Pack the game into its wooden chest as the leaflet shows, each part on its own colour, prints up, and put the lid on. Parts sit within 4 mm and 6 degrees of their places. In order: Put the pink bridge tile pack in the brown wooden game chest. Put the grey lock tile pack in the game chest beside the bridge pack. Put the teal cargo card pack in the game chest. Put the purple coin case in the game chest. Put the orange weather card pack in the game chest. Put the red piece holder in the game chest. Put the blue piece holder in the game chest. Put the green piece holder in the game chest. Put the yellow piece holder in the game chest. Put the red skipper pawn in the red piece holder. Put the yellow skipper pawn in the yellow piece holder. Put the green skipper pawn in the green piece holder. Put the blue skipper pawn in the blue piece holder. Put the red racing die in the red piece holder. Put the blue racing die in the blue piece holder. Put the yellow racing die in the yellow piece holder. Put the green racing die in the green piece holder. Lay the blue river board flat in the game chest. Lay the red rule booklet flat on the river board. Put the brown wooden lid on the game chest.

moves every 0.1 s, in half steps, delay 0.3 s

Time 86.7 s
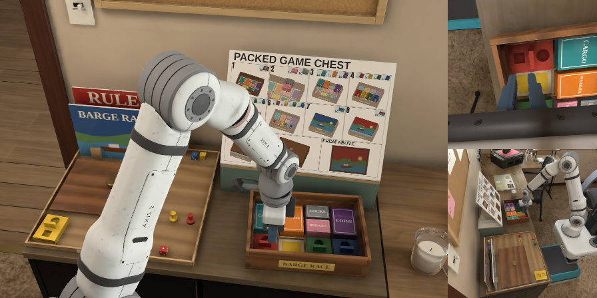C540 R524736445501600500513500599015e480605405

R387496492500502503500
R387498494502502501500
R386498499500502500500
R385498503499502502500
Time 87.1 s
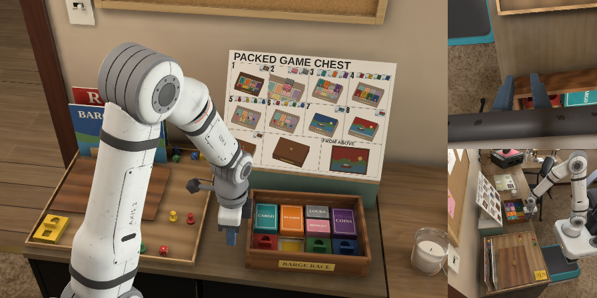C540 R500735444501600500514500599023e467600401

R386498509500502503500
R386498514500504503500
R389498521
R389498524
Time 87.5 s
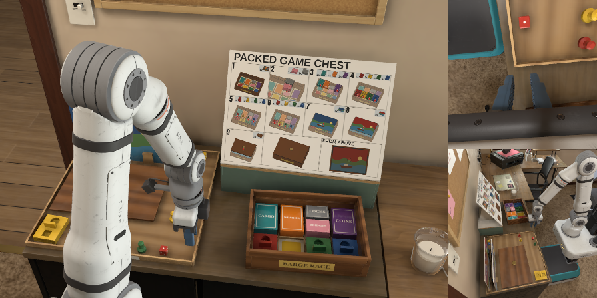C540 R476735444501600500516500599023e456597398

R389500530500502503500
R390500532
R389500534500502503500
R389498534
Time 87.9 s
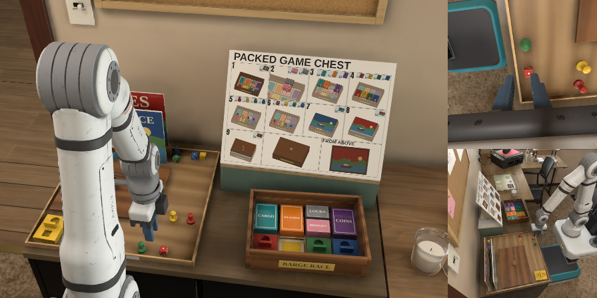C540 R453734448501600500518500598023e448597399

R389498534500504500500
R389500534
R389500534500502503500
R389500534500502503500
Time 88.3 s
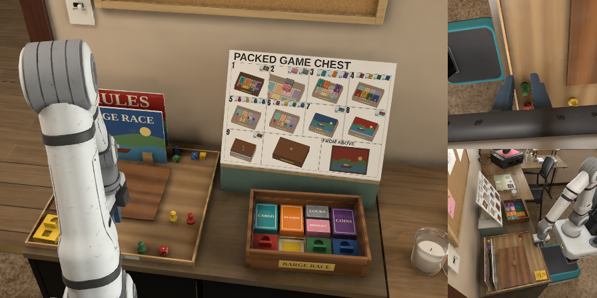C540 R430734455501600500519500598023e439598403

R389502534
R393506532499502502500
R412514527
R438522520500502503500
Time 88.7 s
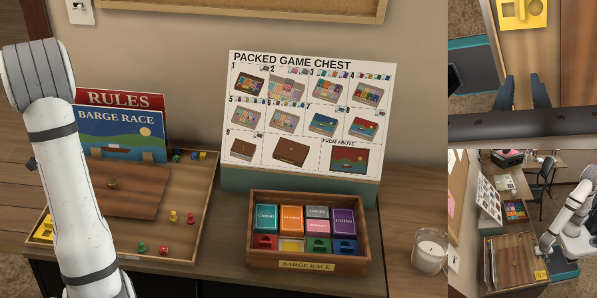C540 R407734462501600500521500598023e429602409

R467518512
hold
hold
hold
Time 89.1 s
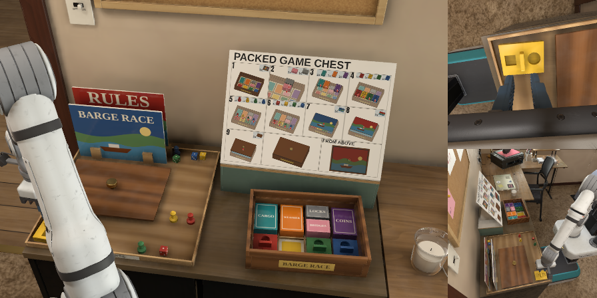C540 R389737467501600500522500597023e419607415

R500516500
R501532498
R501542498
R500542500502500501500
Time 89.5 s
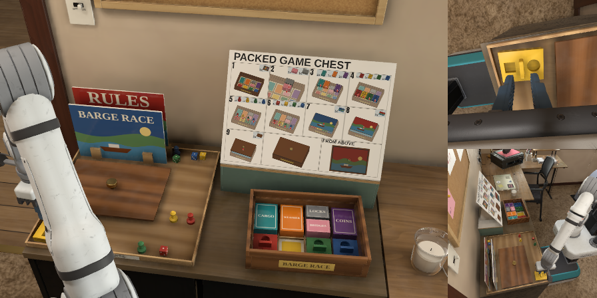C540 R388738468500600500523500597023e418608416

R498536499
R498526499
R500512500
hold
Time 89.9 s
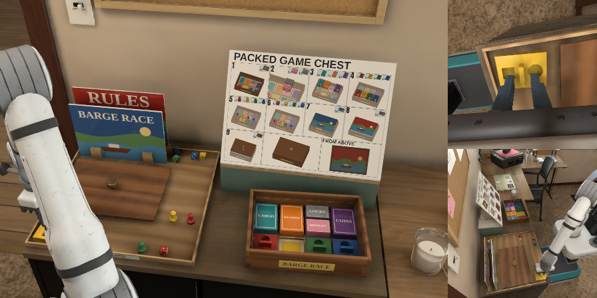C540 R388746468500600500523500597023e416611421

R500500500
R500500500500500500477
hold
hold
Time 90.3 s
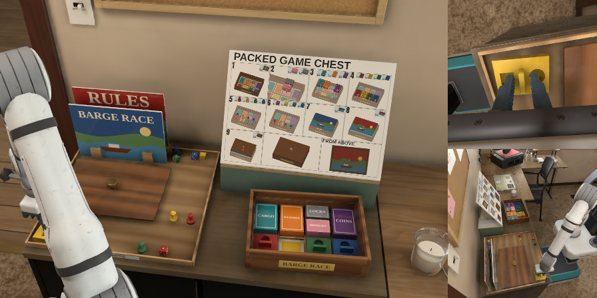C540 R387749468499600501523499597023e414613423

hold
hold
hold
R500496500
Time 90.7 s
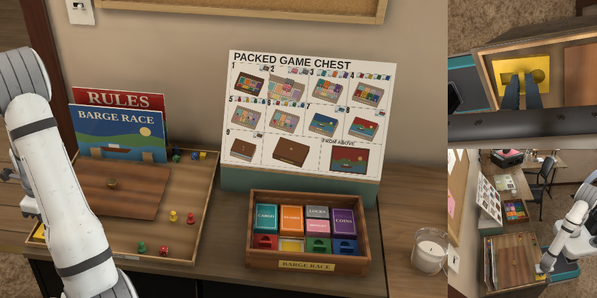C540 R387749468499600501523500597008e414613423

R500474500
R501448498
R504420498
R510404497500498500500
R528402497
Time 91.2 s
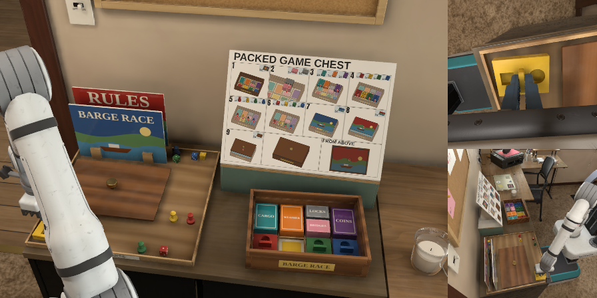C540 R387746468499600501523499597007e415612422

R552412496
R579440494498498499500
R597470490
R606492489500498500500
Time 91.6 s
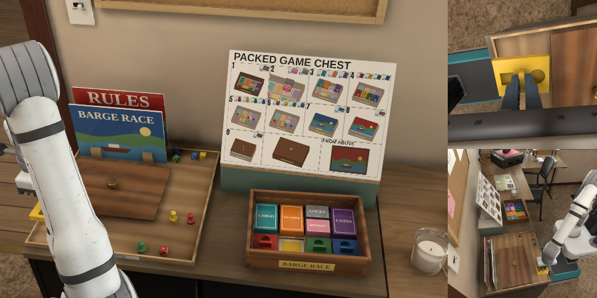C540 R392727467499600501522499598007e423603410

R608502489500498500500
R610508490
R610508490500496497500
R610508490
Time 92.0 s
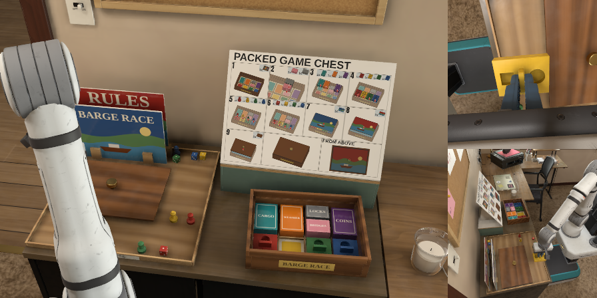C540 R412721465498600501520500598007e434598401

R610508490
R610508490501498498500
R610508490
R610508490500498497500
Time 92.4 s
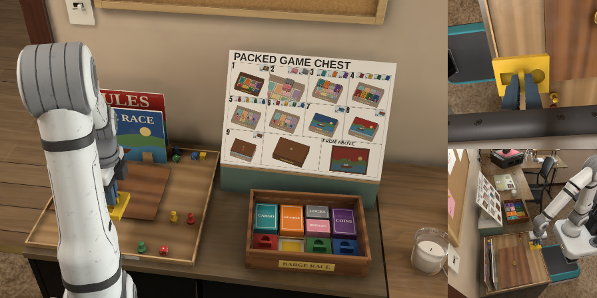C540 R435722462499600500518500598007e442597398

R610508490500498497500
R610508490
R610508490500498500500
R611510492498496499500
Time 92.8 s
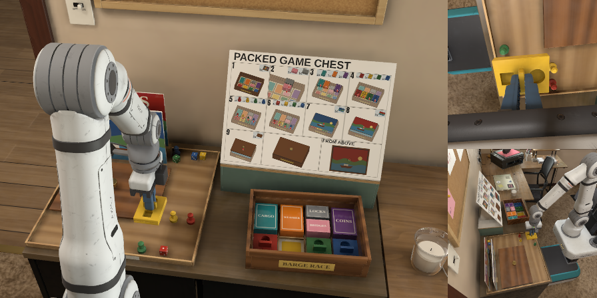C540 R457724460499600500517500599007e448596397

R611510492
R611508492500498497500
R610508490501498498500
R610508490
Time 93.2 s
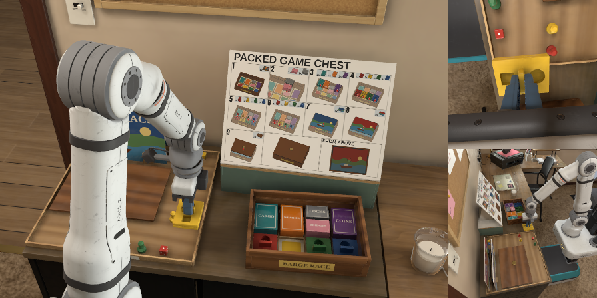C540 R480725457498600500515500599007e456597399

R611508492500498497500
R613508490500496497500
R613508490
R611510492
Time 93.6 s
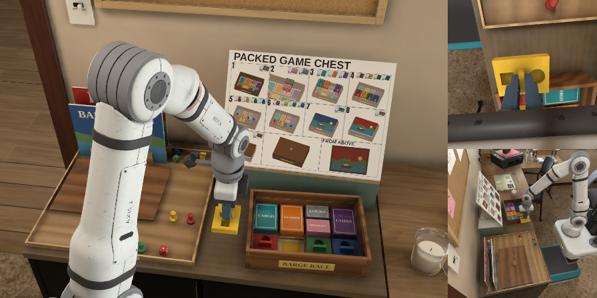C540 R503727455498600501514500599007e466600402

R607516491498498499500
R596534492
R579552494501498498500
R548556497501498498500
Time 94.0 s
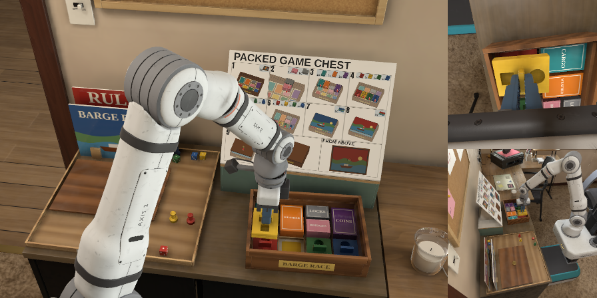C540 R526729452499600500512500599007e477604405

R523546500
R507526501
hold
hold
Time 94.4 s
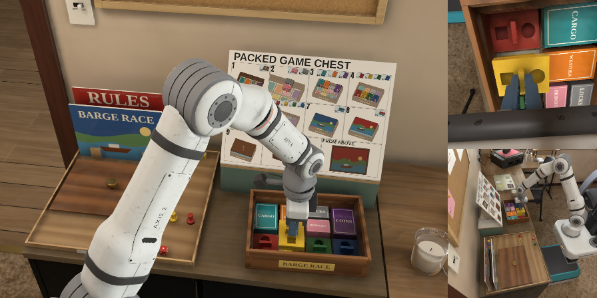C540 R540738450499600500511500599007e490611409

R498500499
R498502499
R501514493
R500526487500498500500
R500532490
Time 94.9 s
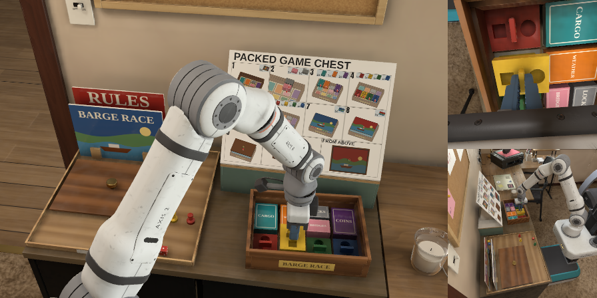C540 R540741450499600500511500599007e492613410

R500526497
R500520500
R500516500
R500510500
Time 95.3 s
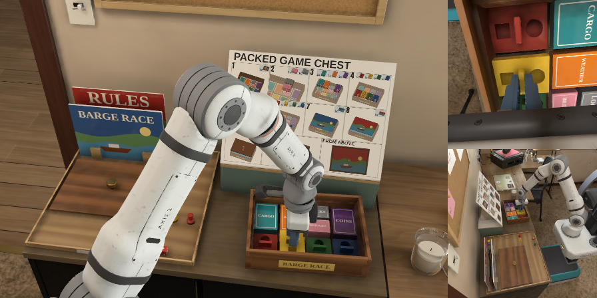C540 R540745449499600500510500600007e494615411

hold
hold
hold
R500502500
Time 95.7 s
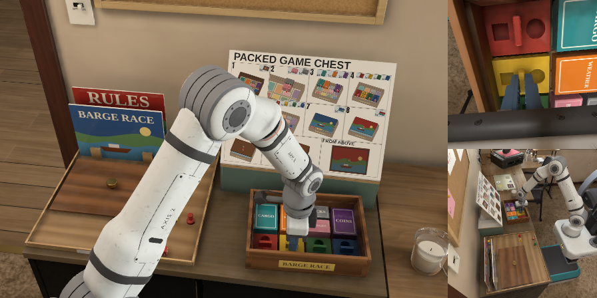C540 R540749449499600500510500600007e496617413

R500504500500500500510
R500502500500500500508
R500502500
hold
R500496500
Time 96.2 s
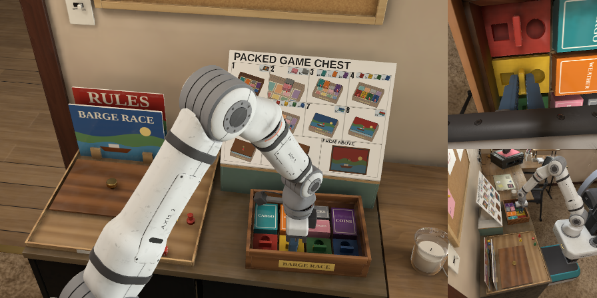C540 R540749449499600500510500600015e496617413

R498472499
R493448502500502500500
R466440514500508500500
R434450525500514500500
R413468533500524500500
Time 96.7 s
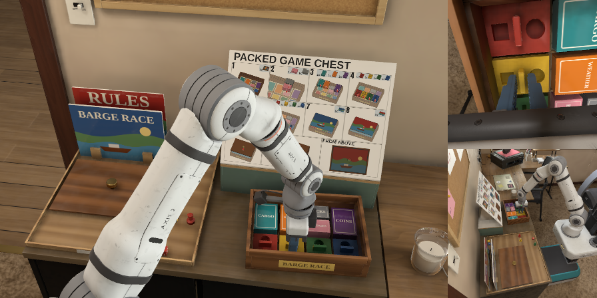C540 R540748449499600500510500600015e495616412

R406482535500532500511
R405494536500536500500
R403496538502536501500
R402496537502536501500
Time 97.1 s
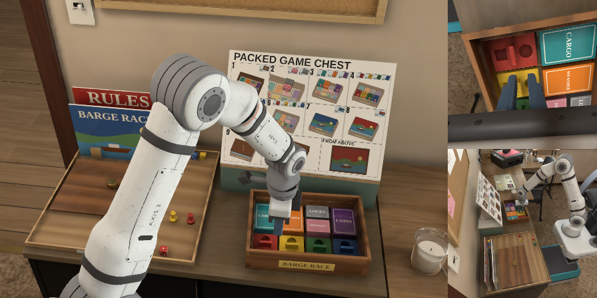C540 R528737453500600501520499598015e484609410

R402496537500536503500
R402498537499536502500
R403498538500536500500
R405500536502536501500
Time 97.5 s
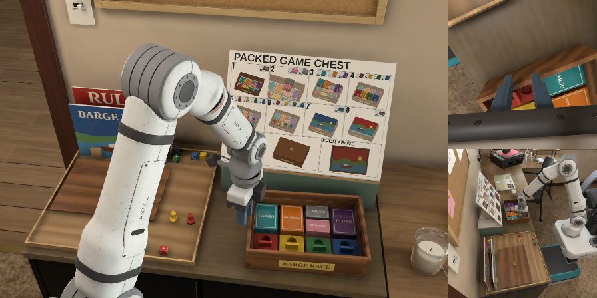C540 R508736462500600501545499589026e473606412

R409504535502534501500
R426514528502530501500
R448520520500522500500
R474516510499512502500
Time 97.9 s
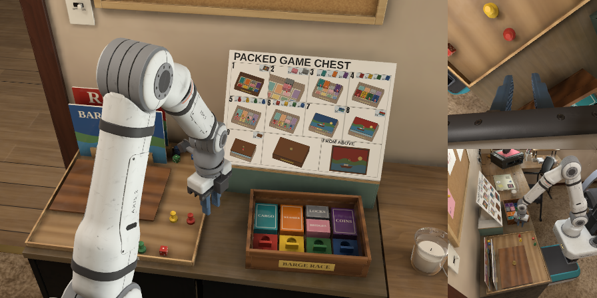C540 R488736470501600501566499575026e464605415

hold
hold
R503498500502500501500
R500500500
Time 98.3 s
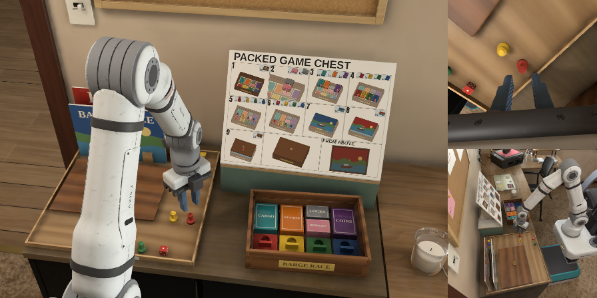C540 R476739474501600500578499563026e459606420

R500500500
R500502500
R502516501
R500532500
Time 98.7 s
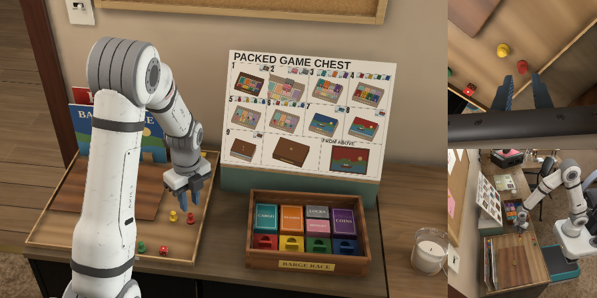C540 R476739474500600501578499563026e460606420

R500542500
R501542498
R501536498
R500528500
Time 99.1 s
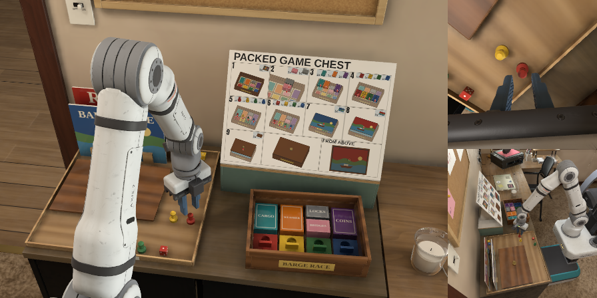C540 R476744475500600501578499563026e460608422

R500514500
R500504500498500499500
hold
R500498500500500500474
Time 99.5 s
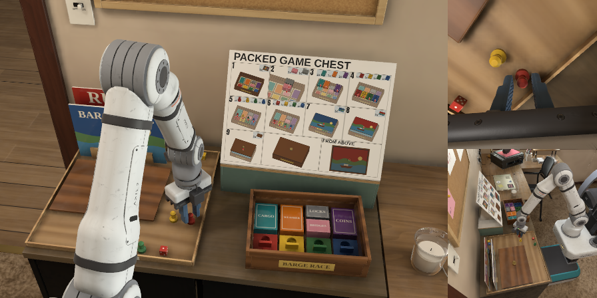C540 R477751474500600501578500563026e462612428

hold
hold
R498500499
hold
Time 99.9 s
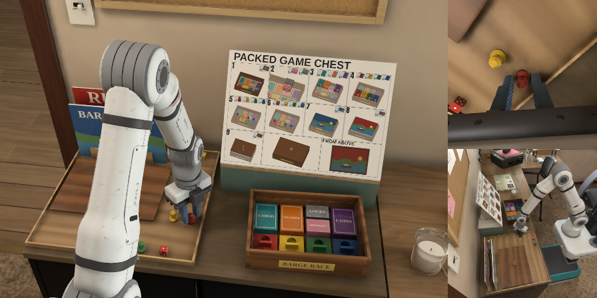C540 R477751474500600500578500563026e462612428

hold
R500488500
R500464500
R503440500500506500500
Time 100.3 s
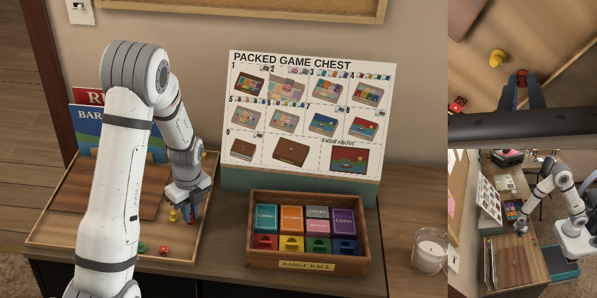C540 R476751474500600500578499563014e462612428

R505422497500514500500
R519422492500524500500
R540432486500530500500
R560452479500536500500
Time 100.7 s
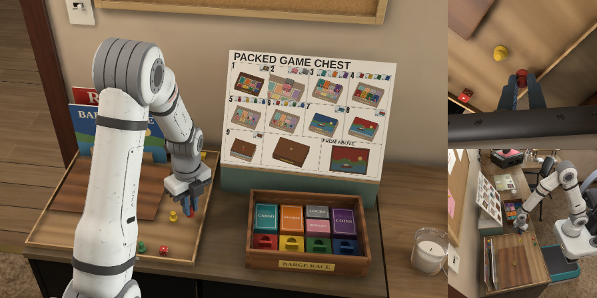C540 R477742474500600500580499560014e461608423

R571472475500538500500
R576488471500536500500
R578496470500536500500
R578500470498536499500
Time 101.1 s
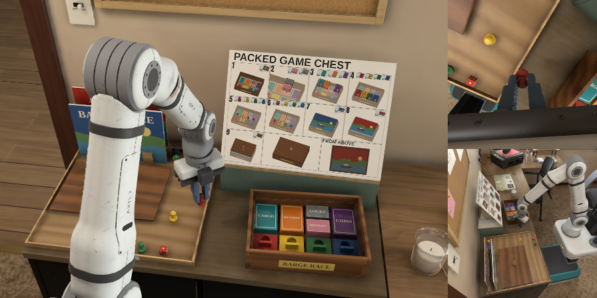C540 R486729471500600501591499541014e461603412

R579500471498536499500
R579502471500536500500
R579504471500536500500
R575518473498530499500
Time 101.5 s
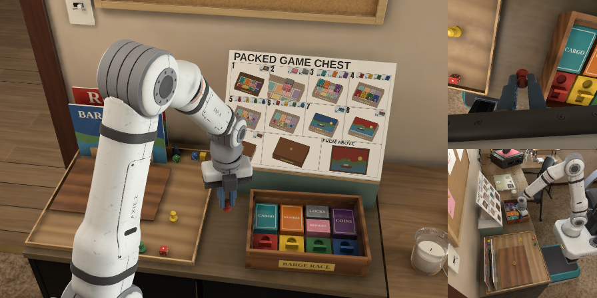C540 R502728464500600500599500515014e467603409

R568538475498518499500
R552550480501508498500
R529546490
R511532496
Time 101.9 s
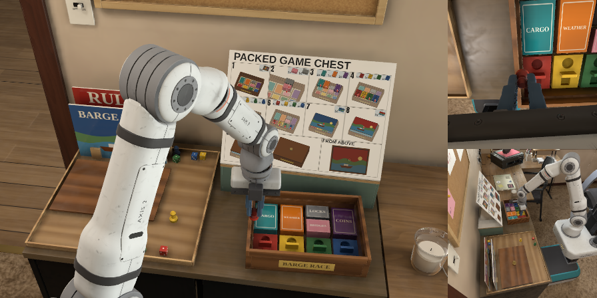C540 R518731458500600500600500492014e475605408

R503516500498500499500
hold
hold
hold
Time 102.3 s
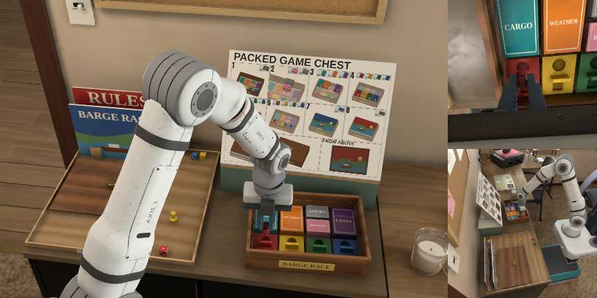C540 R524739456501600501600500490014e482609411

R498514499
R498528499
R500534500
R500526500
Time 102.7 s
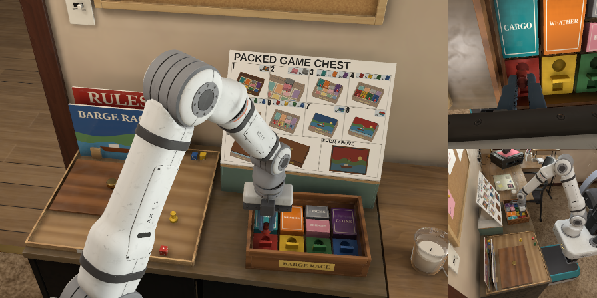C540 R524740456501600500599499490014e483609412

R500520500
R500516500
R500510500
hold
